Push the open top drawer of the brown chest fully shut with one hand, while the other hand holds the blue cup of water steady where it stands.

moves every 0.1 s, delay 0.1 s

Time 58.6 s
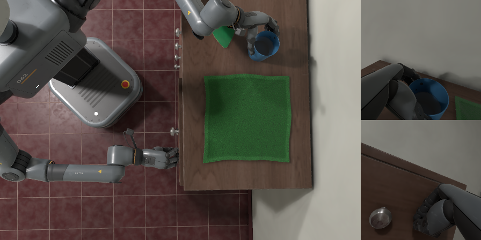C588 R506794226569571516571438467000t516536625i523547623m506544621r487552621e368767216 L576747323543573447422501438073t517503624i527412625m506414625r484417621e479744396

Rt501507498i500502501
Ri500502501m500506503
Rt501508498m500506503
L503502501
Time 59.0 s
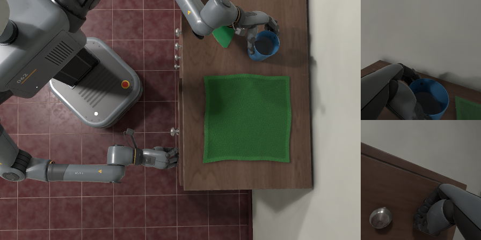C588 R506794227569571516571438467000t517536624i523547623m506544621r487552621e368767216 L576747323543573447422500438073t517503624i527412625m506414625r484417621e479744396

L504503501
Rt500507498
hold
hold
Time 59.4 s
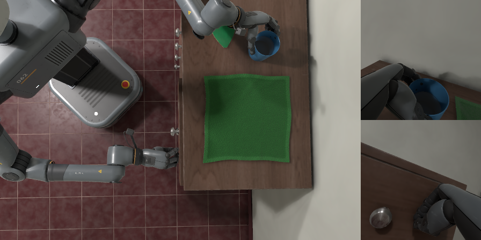C588 R506794227569571516571438467000t516537624i523547623m506545621r487552621e368767216 L577747323543573447422501438073t517503624i527412625m506414625r484417621e479744396

R512501502t501506498
R519501502
R520501502i500504501
R518502502 L503502500
